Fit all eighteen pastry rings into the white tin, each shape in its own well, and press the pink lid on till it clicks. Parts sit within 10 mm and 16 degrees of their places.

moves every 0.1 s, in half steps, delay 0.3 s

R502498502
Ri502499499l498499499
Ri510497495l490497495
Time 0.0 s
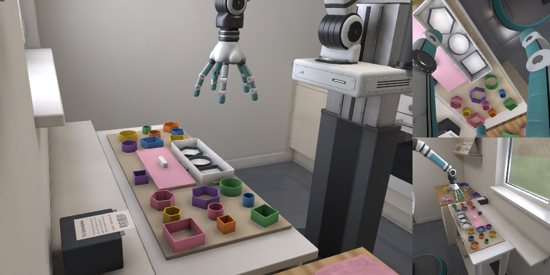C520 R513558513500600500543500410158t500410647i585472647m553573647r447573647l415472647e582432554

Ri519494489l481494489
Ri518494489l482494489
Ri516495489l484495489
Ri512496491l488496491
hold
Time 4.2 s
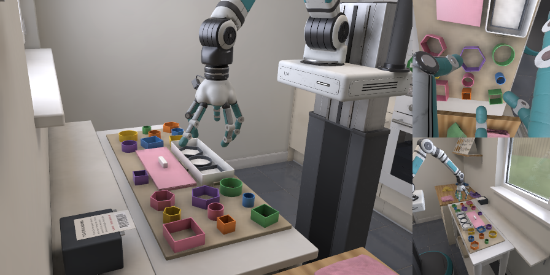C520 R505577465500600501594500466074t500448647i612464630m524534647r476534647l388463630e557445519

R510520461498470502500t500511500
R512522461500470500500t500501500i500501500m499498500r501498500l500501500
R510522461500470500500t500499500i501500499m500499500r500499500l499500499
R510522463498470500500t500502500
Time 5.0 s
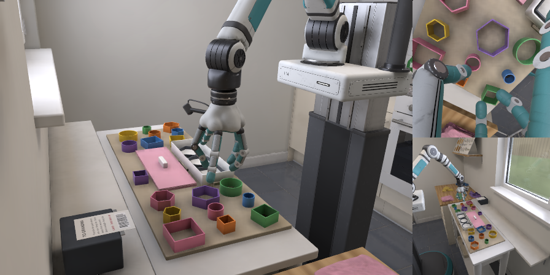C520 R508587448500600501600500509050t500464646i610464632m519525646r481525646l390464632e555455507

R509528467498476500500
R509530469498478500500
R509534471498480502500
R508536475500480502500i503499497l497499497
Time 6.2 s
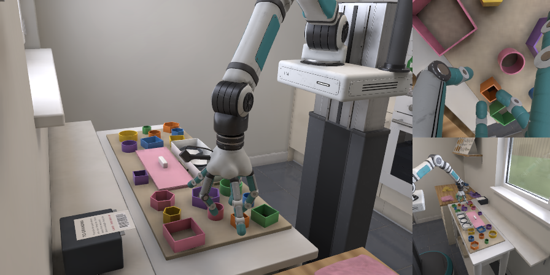C520 R512606430500600500587500549047t500468647i612464630m518526646r482526646l388464630e553473493

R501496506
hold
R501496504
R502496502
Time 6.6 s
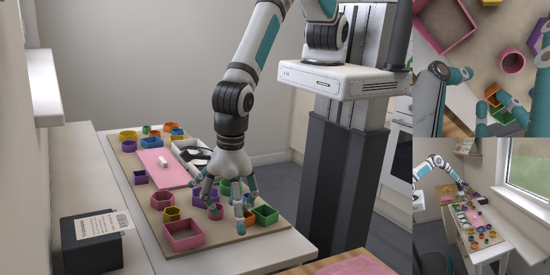C520 R512606430500600500587500549047t500468647i612464630m518526646r482526646l388464630e553473493

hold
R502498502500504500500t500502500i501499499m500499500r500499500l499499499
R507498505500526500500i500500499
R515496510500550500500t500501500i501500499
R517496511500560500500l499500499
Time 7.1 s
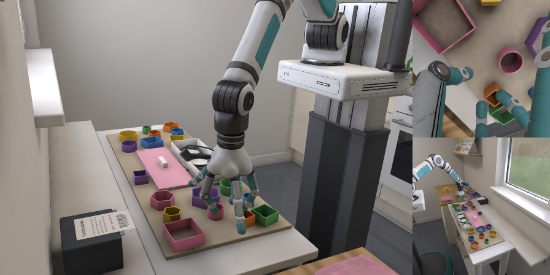C520 R512606430500600500587500549047t500468647i612464630m518526646r482526646l388464630e553473493

R515496508500562500500
R513498508500562500500
R513498508500562500500
R513498508500560500500l498499498
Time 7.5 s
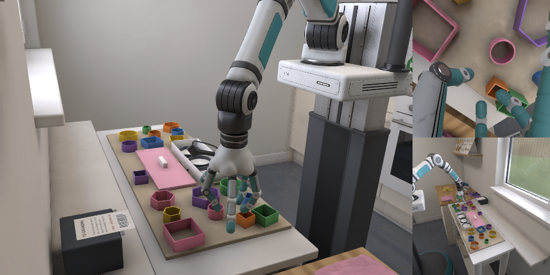C520 R515605432500600500598500520045t500470647i612464630m518525646r482525646l388463630e554471494

R511496508500560500500
R511496508500562500500
R511498508500562500500l499500499
R511498508500562500500
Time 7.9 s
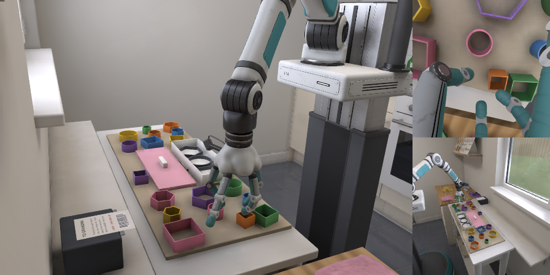C520 R517606433500600500597500474045t500470647i613464629m518525646r482525646l389464631e555470494

R513498510500562500500
R513498510500562500500
R515498508500560500500
R517498509500556500500
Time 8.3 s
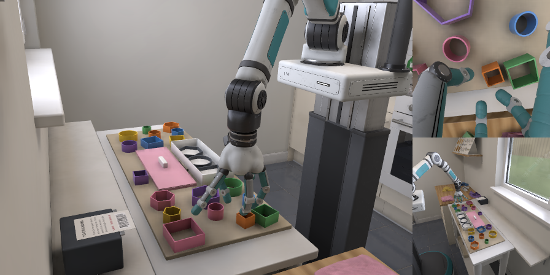C520 R519605434500600500575500433045t500470647i613464629m518525646r482525646l388463630e556469494

R515498510500550500500
R509498507500530500500
hold
hold
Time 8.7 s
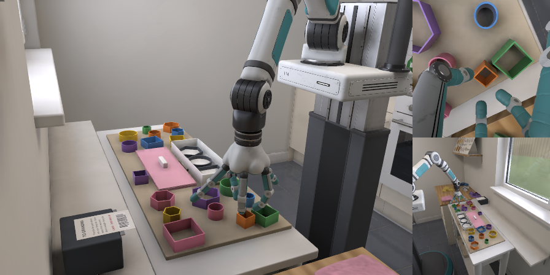C520 R522606435500600500538500408045t500470647i613464629m518525646r482525646l389464631e557467495

hold
R502510502498500500500
R502522500
R500530500
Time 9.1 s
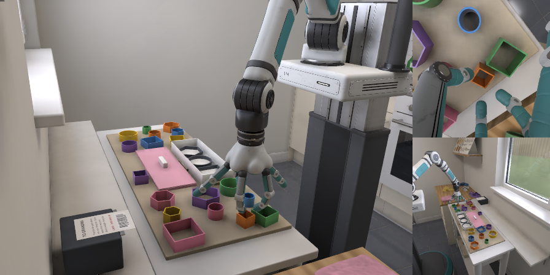C520 R524606436500600500525500403045t500470647i613464629m518525646r482525646l389464631e558466495

R500528500
R501526504
R502518502
R502510502
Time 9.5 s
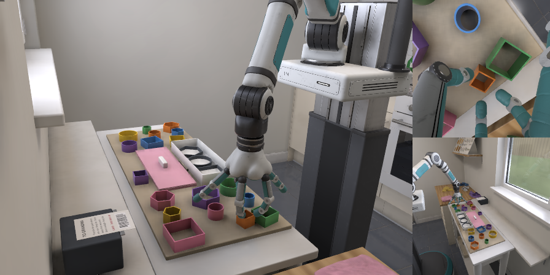C520 R524610436500600500525500403045t500470647i613464629m518525646r482525646l389464631e557469493

R500502502
hold
hold
Rt500502500m499499500r501499500
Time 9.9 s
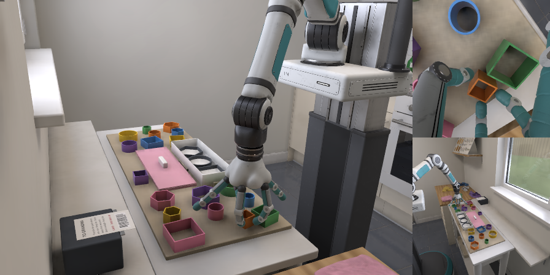C520 R524615436500600500526500403045t500470647i613464629m518525646r482525646l389464631e556472492

Rt500505500m497496500r503496500
Rt500505500
Rt500505500m497496500r503496500
Rt500505500m497496500r503496500
Rt500505500m497496500r503496500
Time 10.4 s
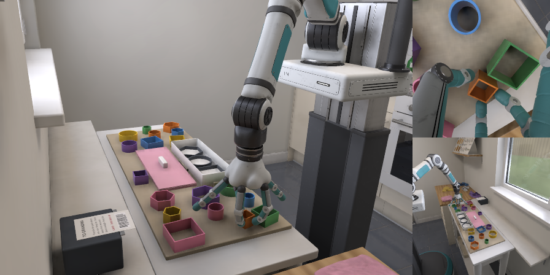C520 R523615436500600500526500403040t500473647i613464629m517523646r483523646l389464631e556473492

Rt500501500m500499500r503496500
Rt500502499i499500501m499498499r501499499l499500499
R502494502i497501503l501500500
R502474502i496501503l501500501
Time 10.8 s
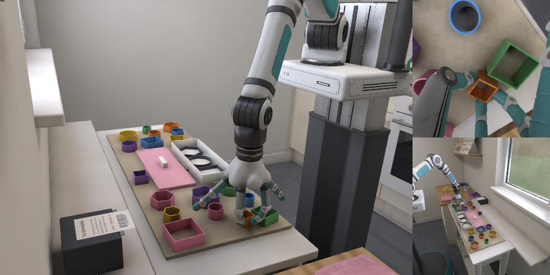C520 R523615436500600500526500403032t500477647i613464629m514520647r486519647l389464631e556473492

R499448504i498500502
R498428514500502500500i499500501l499500499
R493422531500504500500i498501502
R483442558500506500500i499500501
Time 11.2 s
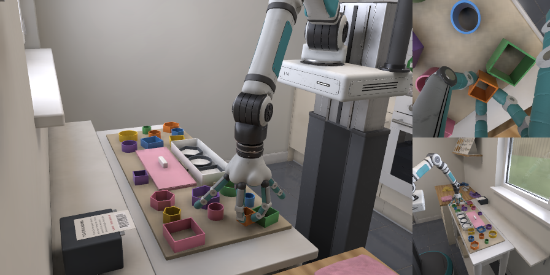C520 R523611436500600499526500403032t500477647i609465632m515520647r486519646l392465633e556471492

R473472585500508500500l501500501
R469492596500510498500l502501502
R469496596500512500500
R471498597502512500500l499500499
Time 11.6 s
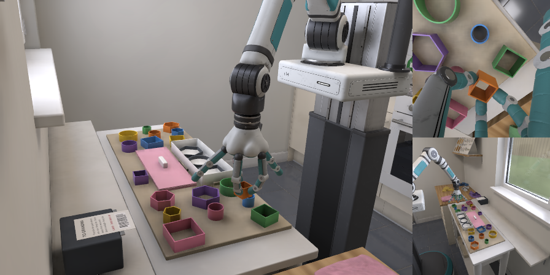C520 R521598445500600499522499402032t500477647i609465633m515520647r486519646l391465632e558459500

R470498599502510500500
R470498599502510500500l499499499
R471498597500512500500l501500501
R471498597500512500500
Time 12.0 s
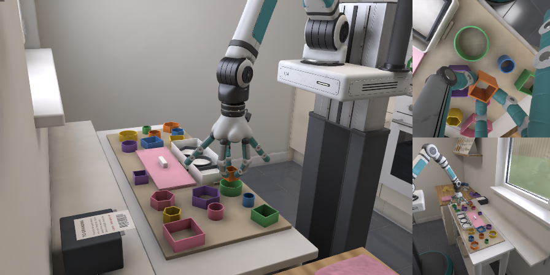C520 R515598463500600499515499401032t500477647i609464633m515520647r486519646l392465634e554453510

R469498596502510500500l500500499
R472504591502508500500
R476512579
R485520554502504500500
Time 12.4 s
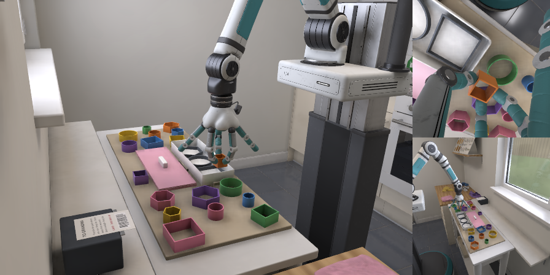C520 R508598486500600499505499400032t500477647i609464633m515520647r486519646l392465633e550449520

R493524531
R496516514500500502500
hold
hold
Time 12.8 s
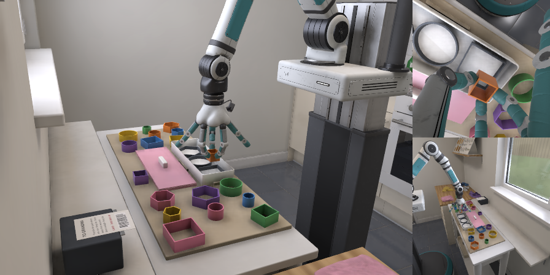C520 R503601501501600500501500400032t500477647i609464633m515520647r486519646l395466636e545449527

hold
R500506500503500496500
R498514498503502494500
R498516498
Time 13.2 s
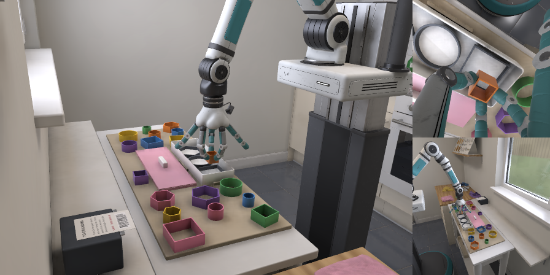C520 R503603501500600500502500400032t500477647i609464633m515520647r486519646l395466636e544450527

R500514502500500498500
R500514502
R501516504
R502516502
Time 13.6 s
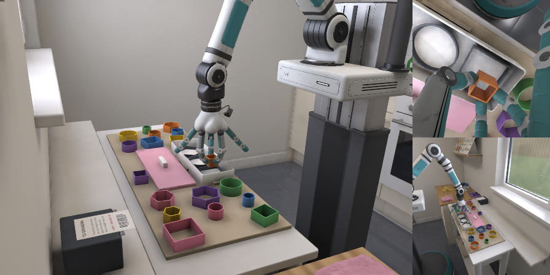C520 R503606501503600501501501400032t500477647i609464633m515520647r486519646l395466636e542452526

R500516502m498498499
R502518502
R502520502
R500516502
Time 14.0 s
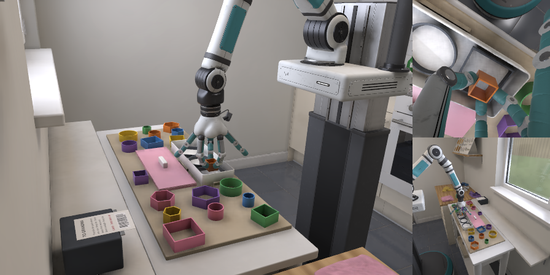C520 R503609501503600501501501400032t500477647i609464633m515520647r486519646l395466636e539455524

R500510502
hold
hold
hold
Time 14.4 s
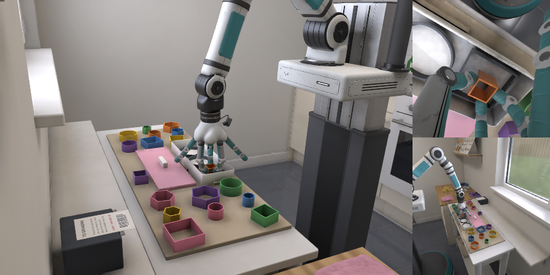C520 R503613501503600501501501400032t500477647i609464633m515520647r486519646l395466636e537458523

Rt500501499m499499499l498499498
Rt500499500m500499500r500499500l499500500
Rm500501500r500501500
Rt500499500m501501500r499501500
Rt500499500m501501500r499502500l500499500
